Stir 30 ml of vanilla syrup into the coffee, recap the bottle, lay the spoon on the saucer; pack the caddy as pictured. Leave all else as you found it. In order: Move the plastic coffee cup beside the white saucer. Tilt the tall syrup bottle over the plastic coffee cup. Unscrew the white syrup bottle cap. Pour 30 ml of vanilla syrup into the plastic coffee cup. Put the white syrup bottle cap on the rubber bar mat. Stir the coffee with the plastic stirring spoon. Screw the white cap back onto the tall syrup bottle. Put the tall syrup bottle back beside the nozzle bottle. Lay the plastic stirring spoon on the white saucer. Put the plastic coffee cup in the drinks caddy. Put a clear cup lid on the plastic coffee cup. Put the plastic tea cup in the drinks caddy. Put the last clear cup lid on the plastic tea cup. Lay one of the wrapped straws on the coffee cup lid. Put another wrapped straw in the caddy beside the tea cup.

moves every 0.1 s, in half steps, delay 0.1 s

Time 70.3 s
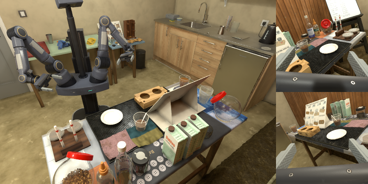C535 R360645480598507482481523404110e287577534 L469635546485507401407533516110e426573611

hold
R500504500 L500506500e500506500
R500518500e500520500 L500520500e500520500
R500534500e500534500 L500532500e498534501
R498538501e501540502 L499538503e496540501
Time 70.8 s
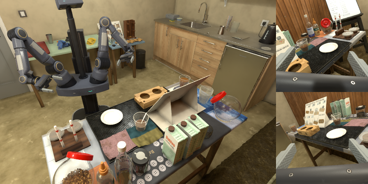C535 R360649480598507482481523404110e287581534 L469639546485507401407533516110e426577611

R499532503e501534502 L499532503e498536501
R501518502e501520502 L501518502e498522501
hold
hold
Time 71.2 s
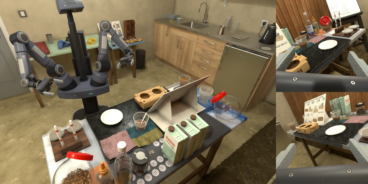C535 R360653480598507482481523404110e288586534 L469644547485507401407533516110e426582611

R498500501
hold
hold
B503503503
B511509511
